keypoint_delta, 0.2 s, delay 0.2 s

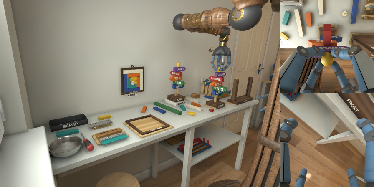R 1100 490 1341, -32 77 55, 87 1 50, 195, tips 0 -110 179, 109 0 179, 0 109 179, -109 0 179. L 655 161 1375, 0 100 0, 20 0 98, 34, tips 0 27 178, 26 1 178, 0 -26 178, -27 0 178. Base. Camera 1309, 0 26 96, 100 -1 0

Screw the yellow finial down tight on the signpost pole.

R500500500500500500500500500i500500500 L500500500455499499544500501t500504501i505499501m501495501r496499501 B500500500
